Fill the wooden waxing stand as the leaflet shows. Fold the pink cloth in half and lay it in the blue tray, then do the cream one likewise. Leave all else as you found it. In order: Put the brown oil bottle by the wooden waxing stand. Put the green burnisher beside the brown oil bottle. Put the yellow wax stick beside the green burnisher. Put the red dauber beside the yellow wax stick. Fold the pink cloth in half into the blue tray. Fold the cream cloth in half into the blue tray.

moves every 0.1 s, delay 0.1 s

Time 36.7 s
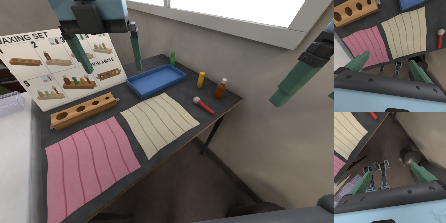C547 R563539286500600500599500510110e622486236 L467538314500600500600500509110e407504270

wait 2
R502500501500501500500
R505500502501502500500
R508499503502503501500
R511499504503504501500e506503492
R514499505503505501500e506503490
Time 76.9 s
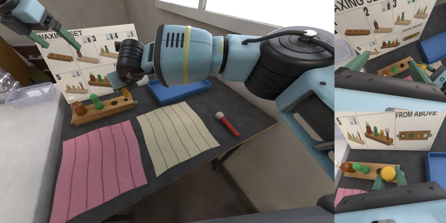C547 R450575346452573548571500571027e549528297 L412538353508587549599500484110e381517258

R472510495500489501500
R487515498500495501500
R496514501
R499510501
hold
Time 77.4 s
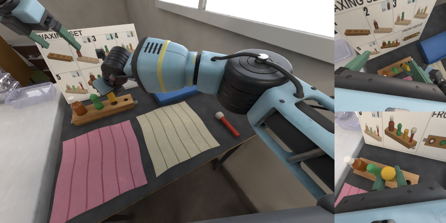C547 R436580344443573539556500583027e539535295 L412538353508587549599500484110e382517258

hold
R501500500
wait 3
R500500500
R500501500
R500503500
R500504500
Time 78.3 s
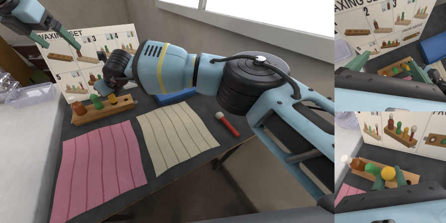C547 R436582344444573539557500582027e539536295 L412538353508587549599500484110e382517258

R500505500
R500505500
R500506500
R500505500
R500505500
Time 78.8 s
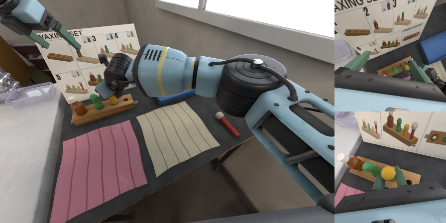C547 R436584344444573539557500582027e539537295 L412538353508587549599500484110e382517258

R500505500
R500506500
R500506500
R500505500
R500505500
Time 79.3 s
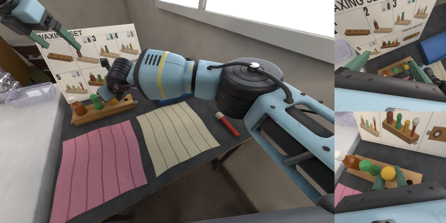C547 R436587344443573539557500582027e539539295 L412538353508587549599500484110e382517258

R500506500
R500506500
R500505500
R500504500
R500503500
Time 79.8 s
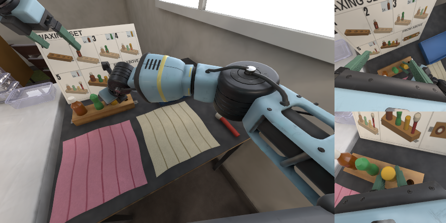C547 R436590344444573539557500582027e538541295 L412538353508587549599500484110e382517258

hold
hold
R500501500500500499512
hold
hold
hold
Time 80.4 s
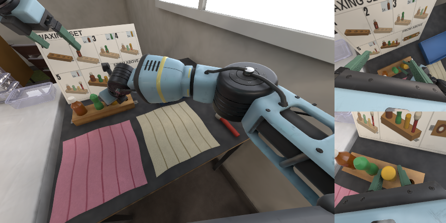C547 R436591344444573539556499583039e538541295 L412538353508587549599500484110e382517258

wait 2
R503496498
R507490495
R513481491
R519475487
R525471487499501499500
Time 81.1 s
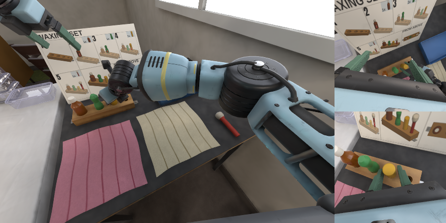C547 R439587342444573539557499582039e542537296 L412538353508587549599500484110e382517258

R532470488497503496500
R542470490494506492500
R551472492491509489503e529467496
R558476494489511487500
R563482494488511485500
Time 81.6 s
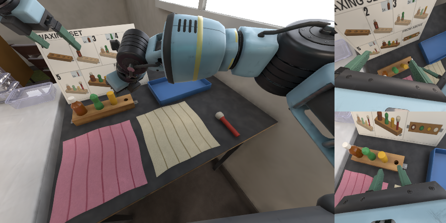C547 R458571336455581538563499577042e558523297 L412538353508587549599500484110e382517258

R566491493487511485500
R568497493486511486506
R568501492485510487500
R568502492485510487500e532494493
R569502492484509487500e531495492
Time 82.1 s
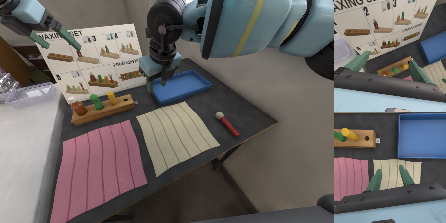C547 R493566333483596523577498564048e575515294 L412538353508587549599500484110e381517258

R568501492484509488500e530498492
R567504491483508489500e529503493
R566507491483508490500e529507493
R563515492482507490500e525512495
R559523492482506491500e522515496
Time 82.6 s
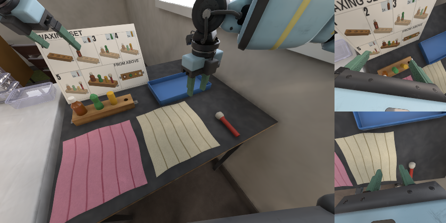C547 R529568328505600496586497551048e592515290 L412538353508587549599500484110e382517258

R553530492482506492500e519518497
R547533493483505494500e514521500
R534527494487504495500e509516500
R522518496492502497500
R510508498497501498500
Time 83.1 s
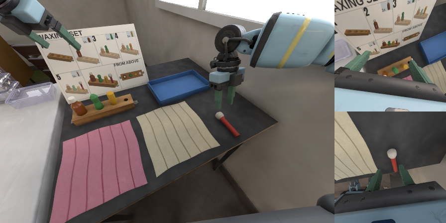C547 R555582324516593466590501543048e601524289 L412538353508587549599500484110e381517258

hold
hold
hold
hold
R502507498
R504516494500500500497
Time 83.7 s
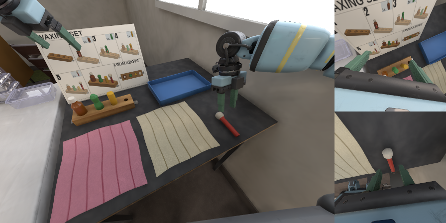C547 R558585324517592464591500542048e602526289 L412538353508587549599500484110e382517258

R506524491
R506527490500499500497
R505527490
R504523491
R503517494
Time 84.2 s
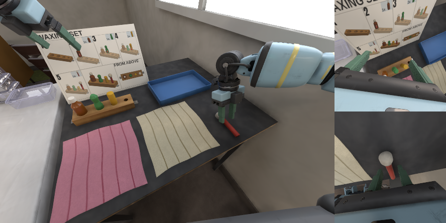C547 R561598319517591463590500543041e606531287 L412538353508587549599500484110e381517258

R502510496e502501499
R501505498
hold
hold
R500500500500500500460
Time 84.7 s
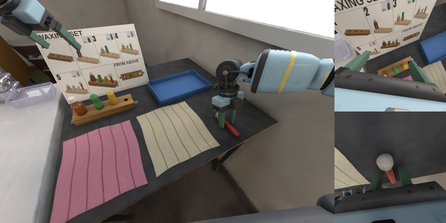C547 R561601317517591463590500543041e607533287 L412538353508587549599500484110e382517258

hold
hold
hold
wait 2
R500495500
R500487500
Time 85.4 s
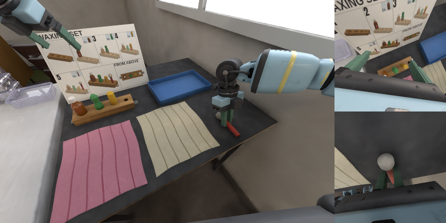C547 R561601317517591463590500543017e607533287 L412538353508587549599500484110e382517258

R498477501
R494470502502500501500
R482472506508500502500
R469479510514500503500e492484501
R455486515520499504500e485485505
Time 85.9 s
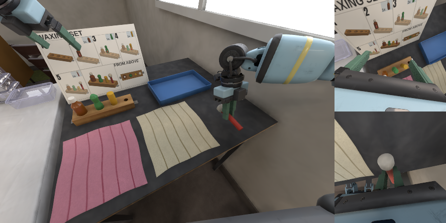C547 R558590319516594468590499543017e607528286 L412538353508587549599500484110e381517258

R446490519525499505500e481487507
R441491521526498507500e477487508
R441492520525497509500
R441491520524495511500
R440491520524494512500
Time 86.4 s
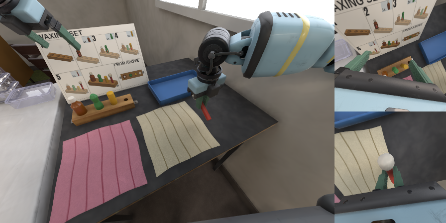C547 R530583328506599510590490543017e596520290 L412537353508587549599500484110e382517258

R439490520523493513500
R439490519521491514500e478500507
R438489518520489515500
R438489518519488516500
R438489517517487516500
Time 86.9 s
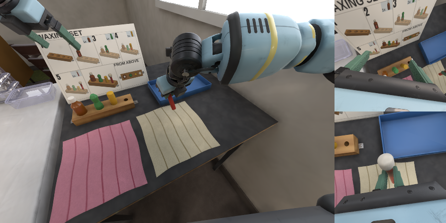C547 R497578338478586547585493553017e583520294 L412537353508587549599500484110e382517258

R438489516515486516500
R438488515514484516500
R439489514513483516500e476520506
R445492512512483514500
R455496510509485512500
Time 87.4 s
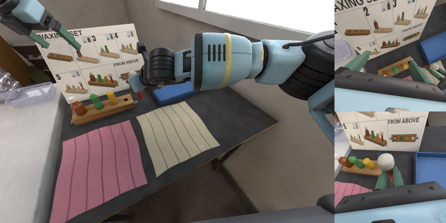C547 R464572346442560555569499573017e570529298 L412538353508587549599500484110e382517258

R471505507506491508500
R487513504503496504500
R496514502
R500510502
R500506501
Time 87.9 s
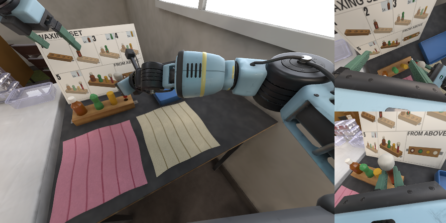C547 R450575348428547550557500582017e563538299 L412538353508587549599500484110e382517258

R501503500500500500500
hold
hold
R500500500
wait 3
R499501500
R499503499
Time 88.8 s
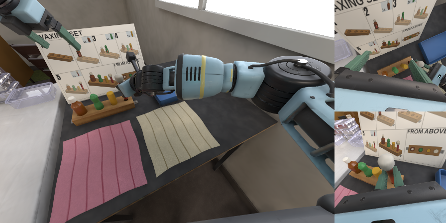C547 R450576349428547550557500582017e563539299 L412538353508587549599500484110e382517258

R498504499
R499505499
R499505499
R500506500
R500506500
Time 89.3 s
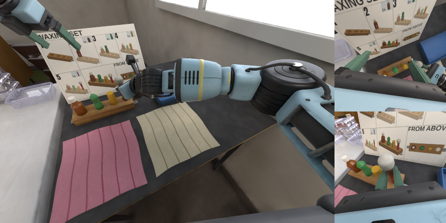C547 R449579348428547550557500582017e562541299 L412538353508587549599500484110e382517258

R500507500
R500506500
R500505500
R500505500
R500506500
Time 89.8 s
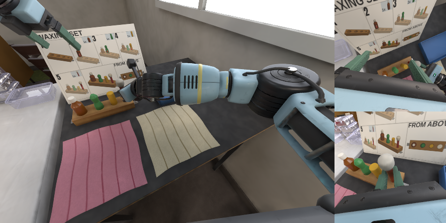C547 R449582348428547550557500582017e562543299 L412538353508587549599500484110e382517258

R500506500
R500505500
R500504500
R500503500
R500502500
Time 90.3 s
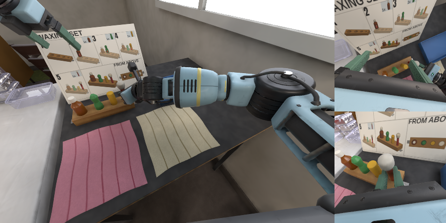C547 R449584348428547550557500582017e562546299 L412538353508587549599500484110e382517258

hold
hold
R500500500500500500512
hold
hold
hold
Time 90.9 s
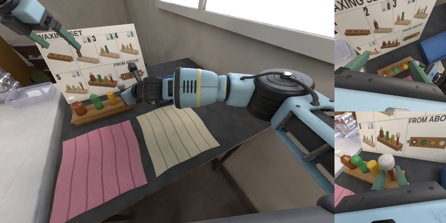C547 R449585348428547550557500582029e562546299 L412538353508587549599500484110e382517258

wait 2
R504497497 L501504494499502499500
R509494493 L503510485499506497500
R517488488 L506519471498512494500
R522484484 L508526459496517492484
R523483482497502501500 L509530451496519492500
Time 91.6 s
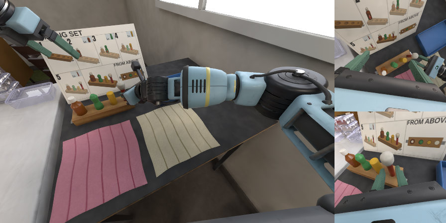C547 R455581344428547551557500582029e567545299 L414544344519587545596494471107e376521254

R520487480492506502500 L509532448497519493460e472523463
R514495479484512504500 L508533447499518494461e475520461
R507502478477517505500 L508532447500516496460e478519459
R502506477473521506500 L507533447501516498500e482518460
R501508476471523506505e486504502 L507534447501516501500e485516460
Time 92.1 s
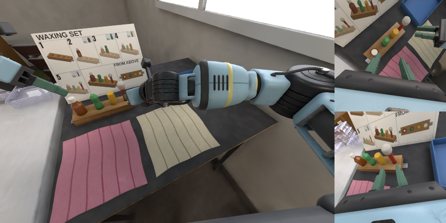C547 R463577334435556551571524566029e576543299 L418560317540585534581485443044e362533234

R500509476470524506500e485503501 L506533447501516503500e489513461
R500509476471525504505 L506533448502517505500
R500509474472526503500 L505533448502519508500
R501510473472527501500 L504534448501520510500
R501508474473528500500 L504533452500519510500
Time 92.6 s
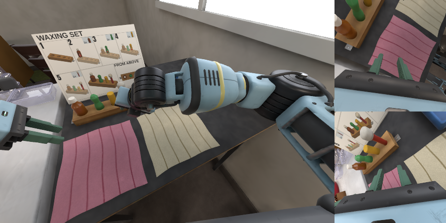C547 R463583320451577541586551506039e568547299 L421579289541588524560494420040e356540214

R501509473474528498500 L503533457500517509500
R501509472476529496500 L502531471500512506500
R501508471477530494500 L501527485500506503500
R502509470478531492500 L500520495499503502500
R502509470480530490500 L500512499
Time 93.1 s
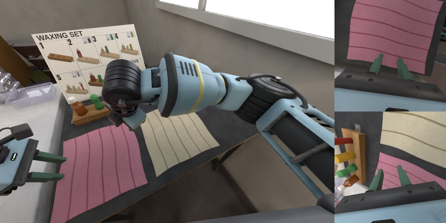C547 R464587305475594522573533440039e555548299 L422595273534593516541501409040e356543204

R502509471483529488500 L500506500
R502510474485526488500
R501516481490518491500
R501521490495510495500
R501519496498504498500
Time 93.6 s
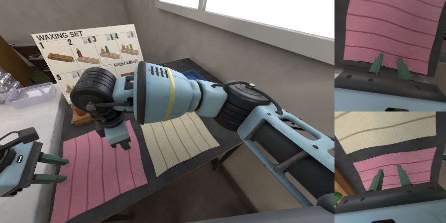C547 R465594292499600501542502409039e542551296 L422597273534593515540500408040e356543204

R500513499
R499507500
hold
R500500500
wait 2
R501502500 L499502500
